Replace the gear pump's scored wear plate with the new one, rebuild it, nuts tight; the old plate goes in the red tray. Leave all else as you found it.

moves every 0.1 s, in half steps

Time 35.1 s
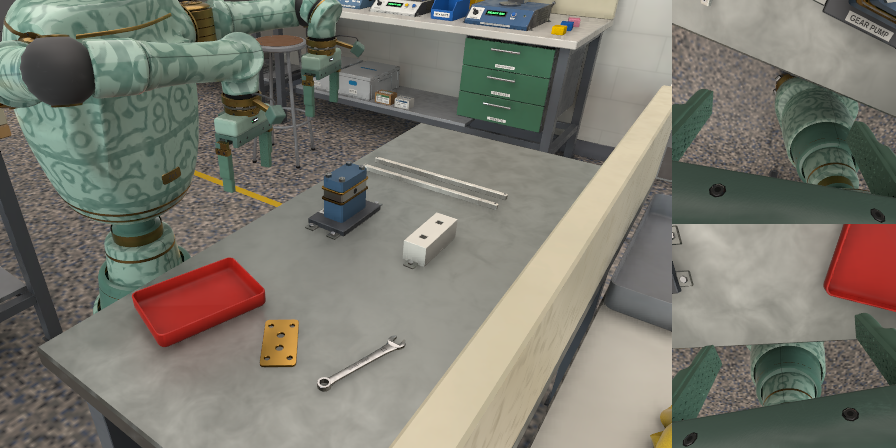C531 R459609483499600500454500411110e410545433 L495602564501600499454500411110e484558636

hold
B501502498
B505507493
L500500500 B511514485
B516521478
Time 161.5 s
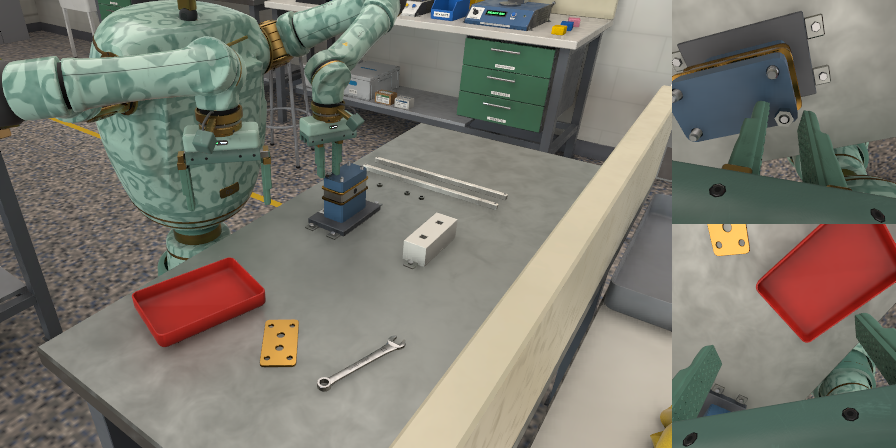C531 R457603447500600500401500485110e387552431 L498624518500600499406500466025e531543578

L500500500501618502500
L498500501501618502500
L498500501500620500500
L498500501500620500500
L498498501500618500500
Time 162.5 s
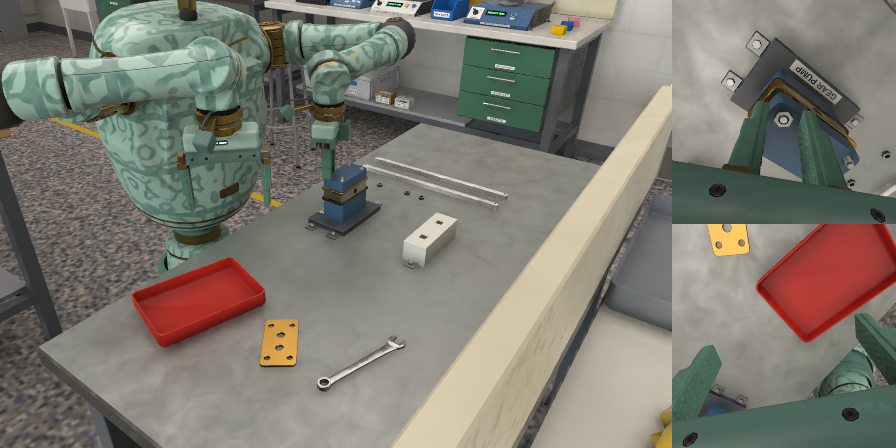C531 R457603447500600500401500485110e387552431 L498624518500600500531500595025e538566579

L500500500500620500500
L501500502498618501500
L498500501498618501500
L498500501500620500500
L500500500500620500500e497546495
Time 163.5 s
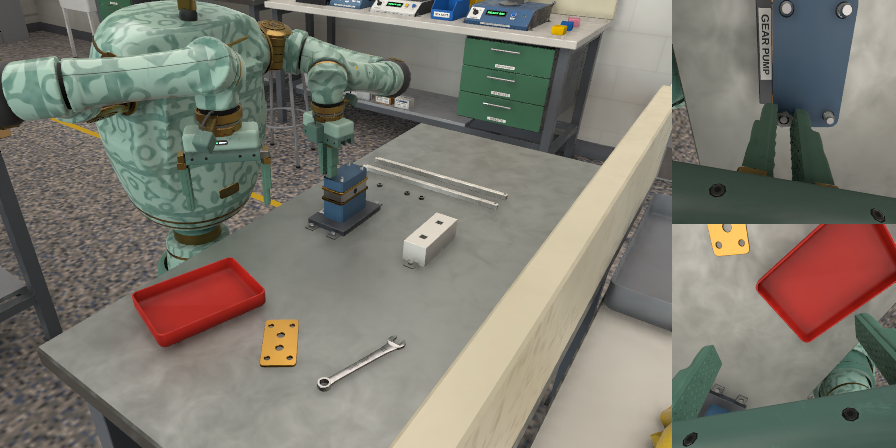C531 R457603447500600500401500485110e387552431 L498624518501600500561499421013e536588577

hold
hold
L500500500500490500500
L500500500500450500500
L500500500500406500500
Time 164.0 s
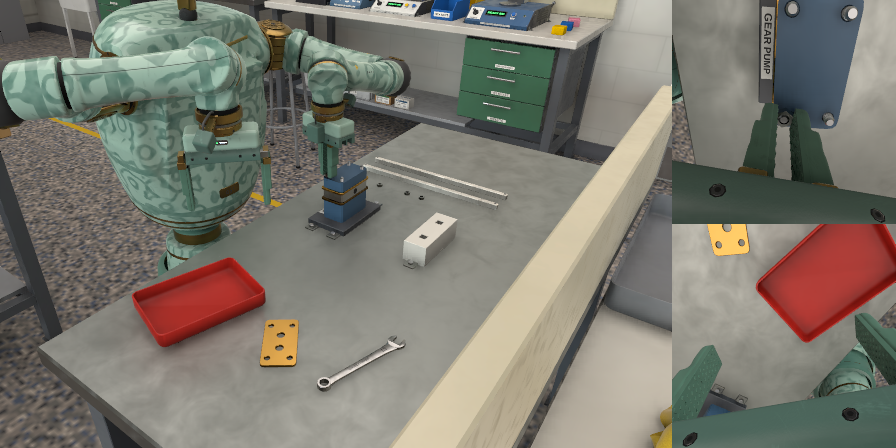C531 R457603447500600500401500485110e387552431 L498624518501600500576499435012e536588577

L500500500500384500500e508462507
L501500502500380500500
L501500502500380500500
L500500500502380499500
L500500500502380499500
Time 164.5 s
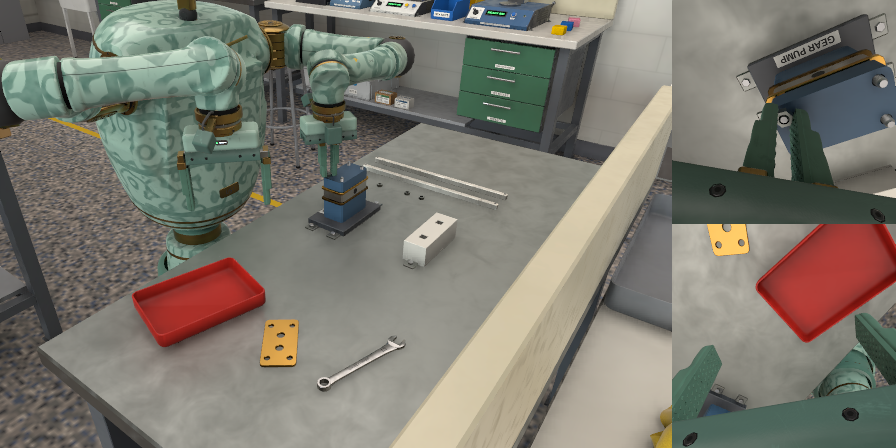C531 R457603447500600500401500485110e387552431 L498624518500600500592500540012e538576579

L500500500501380497500
L500500500501380497500e501464502
L500500500500382500500
L500500500500382500500
L500500500502380499500
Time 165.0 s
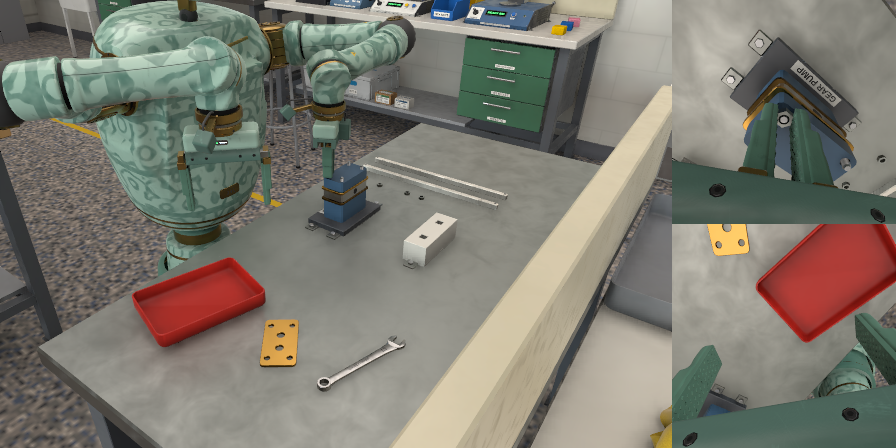C531 R457603447500600500401500485110e387552431 L498624518500600500504500600012e538565579

L500500500502380499500
L500500500502380499500
L500500500500380500500
L498500501500382500500
L498500501502382499500
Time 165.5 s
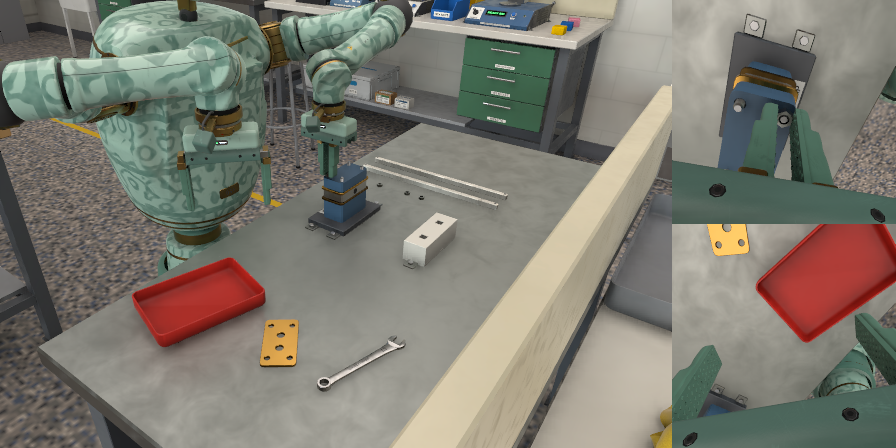C531 R457603447500600500401500485110e387552431 L498624518500600499412500547012e535553579

L498500501502380499500
L500500500500380500500
L500500500500380500500
L500500500500380500500
L498500501502382499500
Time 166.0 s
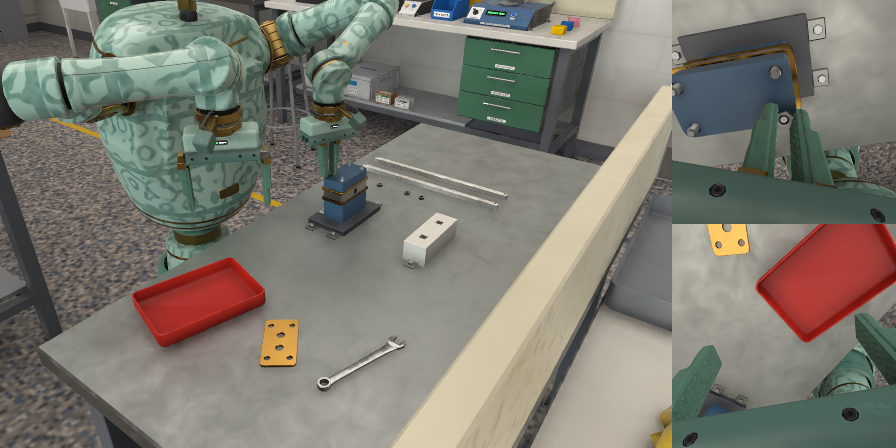C531 R457603447500600500401500485110e387552431 L498624518500600499420499441012e530541577

L498500501502380499500
L498500501500380500500
L498500501500382500500
L498500501500380500500
L498500501502380499500
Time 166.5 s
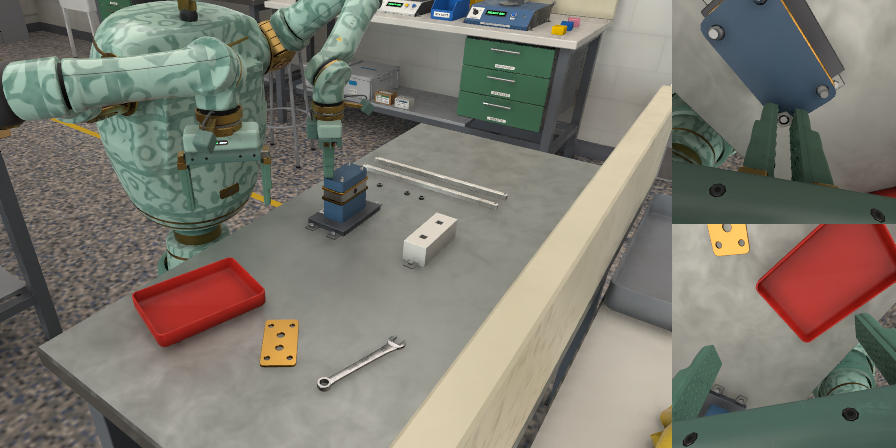C531 R457603447500600500401500485110e387552431 L498624518500600499519499402012e521529574

L501500502501388497500
L500500500499430498500
hold
L500500500500498500500
hold
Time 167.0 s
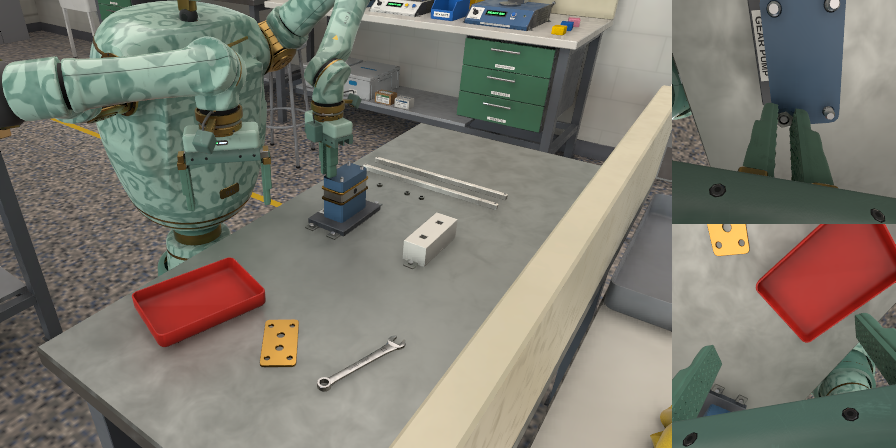C531 R457603447500600500401500485110e387552431 L498624518501600499558499418012e515523571

L500500500500500500513
L500500500500502500500
L498500501500512500500
L498498501500554500500
L499498503500596500500
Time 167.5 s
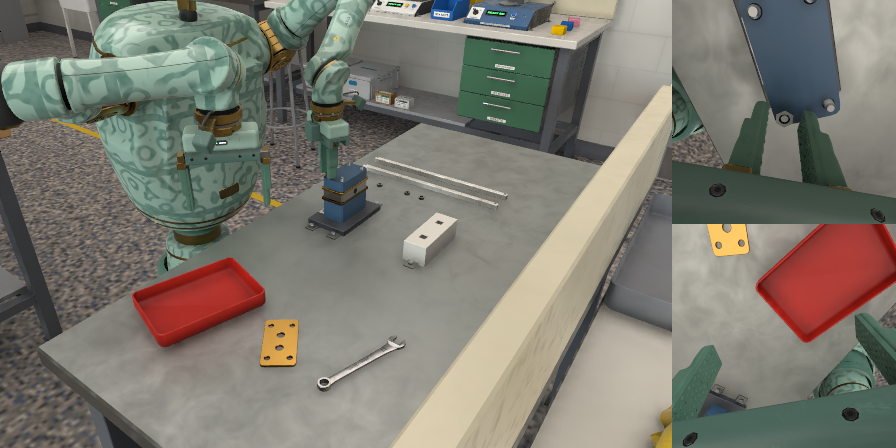C531 R457603447500600500401500485110e387552431 L498624518501600499534499406025e517525572

L501500502500616500500
L500500500500620500500
L499500498500620500500
L500500500501618502500
L501500502501618502500
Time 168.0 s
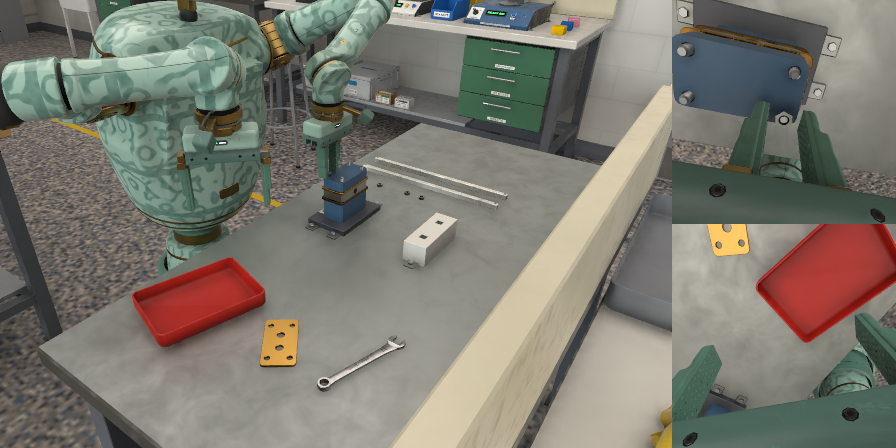C531 R457603447500600500401500485110e387552431 L498624518500600499430500428025e528538576

L498500501498618501500
L498500501498620501500
L498500501500620500500
L498500501500618500500
L498500501500618500500
